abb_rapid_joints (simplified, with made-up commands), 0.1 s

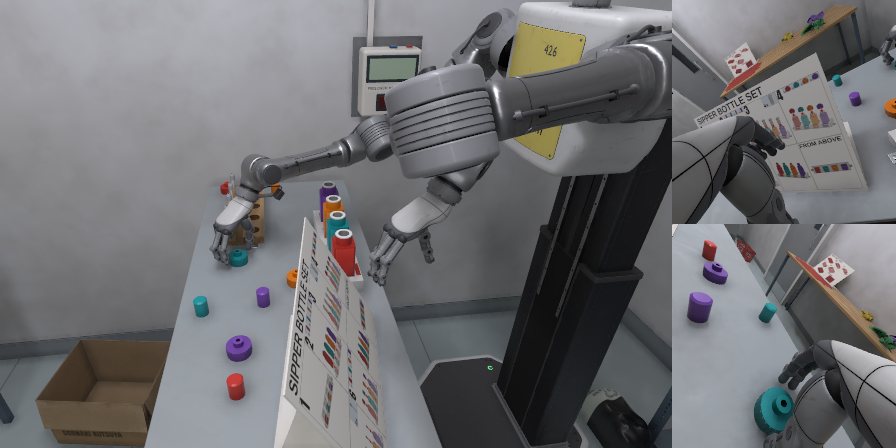R joints 38 22 -29 62 49 -53 -21, 754 -203 31, -1 0 -100, 77 64 0, 65, tips 12 10 134, 26 91 135, 7 92 135, -11 44 71. L joints 83 42 -100 138 -137 98 -42, 403 140 207, 0 0 -100, -94 -34 0, 104, tips 9 10 133, 25 -112 135, 6 -113 135, -11 -113 131. Torso joints 861. Base. Camera 623 790 696, -12 -85 -51, -99 14 1
T_ROB_R: MoveAbsJ [38.4,22.0,-28.7,61.9,49.5,-53.1,-21.3], v10, fine, tool0;
T_ROB_R: g_MoveTo 65.2;
T_ROB_R: Set_thumb [12.0,10.2,133.9];
T_ROB_R: Set_index [25.6,91.3,135.3];
T_ROB_R: Set_middle [6.9,91.9,135.2];
T_ROB_R: Set_ring [-10.7,43.6,71.4];
T_ROB_L: MoveAbsJ [83.0,41.8,-100.1,138.2,-136.6,98.3,-41.6], v10, fine, tool0;
T_ROB_L: g_MoveTo 103.7;
T_ROB_L: Set_thumb [8.8,9.9,133.1];
T_ROB_L: Set_index [24.9,-112.5,134.8];
T_ROB_L: Set_middle [6.5,-112.6,135.3];
T_ROB_L: Set_ring [-11.3,-113.2,131.3];
Set_torso [861.2];
Set_base [0.0,0.0,0.0];

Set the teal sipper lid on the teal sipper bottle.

T_ROB_R: MoveAbsJ [38.3,21.3,-29.0,60.2,49.5,-51.5,-22.4], v100, fine, tool0;
T_ROB_R: g_MoveTo 55.0;
T_ROB_R: Set_thumb [13.0,16.1,133.9];
T_ROB_R: Set_index [25.6,86.2,135.3];
T_ROB_R: Set_middle [6.9,86.9,135.2];
T_ROB_R: Set_ring [-10.5,43.4,71.1];
T_ROB_L: MoveAbsJ [83.0,41.7,-100.1,138.3,-136.6,98.3,-41.6], v10, fine, tool0;
T_ROB_L: Set_middle [6.5,-112.5,135.3];
T_ROB_L: Set_ring [-11.4,-113.2,131.3];
Set_base [0.0,0.1,0.0];
